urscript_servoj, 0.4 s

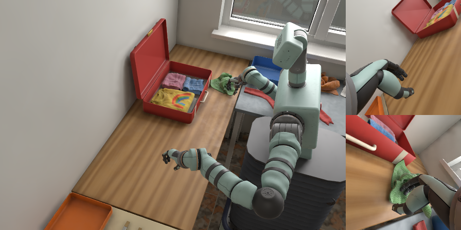R joints -4 21 10 142 37 -118 82, 358 -377 27, 3 -3 -100, 74 -67 4, 36, tips 12 15 104, 18 63 106, 3 63 105. L joints -3 92 5 125 79 -36 28, 470 339 132, 19 -9 -98, -89 41 -21, 30, tips 12 -18 104, 18 -60 105, 3 -60 106. Torso joints 155. Base. Camera 222 1170 1171, 22 -71 -67, -94 -33 4
servoj([-0.0752, 0.3646, 0.1819, 2.4743, 0.6502, -2.0548, 1.4323]) # right
rq_move(142) # right
set_thumb([0.012, 0.015, 0.104]) # right
set_index([0.018, 0.063, 0.106]) # right
set_middle([0.003, 0.063, 0.105]) # right
servoj([-0.0527, 1.6055, 0.0807, 2.1794, 1.3762, -0.6208, 0.4963]) # left
rq_move(160) # left
set_thumb([0.012, -0.018, 0.104]) # left
set_index([0.018, -0.060, 0.105]) # left
set_middle([0.003, -0.060, 0.106]) # left
set_torso([0.155])
set_base([0.000, 0.000, 0.0000])

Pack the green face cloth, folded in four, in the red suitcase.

servoj([-0.0281, 0.3318, 0.1803, 2.4556, 0.6280, -2.1261, 1.4806]) # right
rq_move(140) # right
set_thumb([0.012, 0.014, 0.104]) # right
set_index([0.019, 0.064, 0.106]) # right
set_middle([0.003, 0.064, 0.105]) # right
servoj([-0.0480, 1.6048, 0.0755, 2.1787, 1.3750, -0.6216, 0.4972]) # left
rq_move(162) # left
set_index([0.018, -0.061, 0.105]) # left
